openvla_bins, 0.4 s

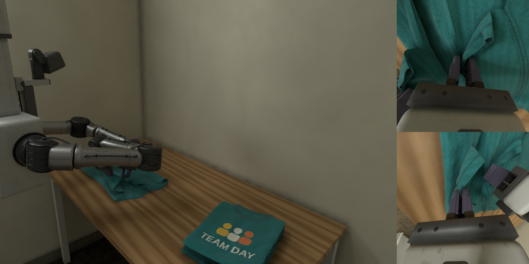R -447 204 1349, 11 87 48, 56 -46 69, 3. L -393 236 1443, -26 94 22, 92 18 34, 16. Base. Camera 690, 3 -96 -29

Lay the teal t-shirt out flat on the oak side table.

128 128 128 128 128 128 12 124 116 124 128 127 125 77 128 128 128
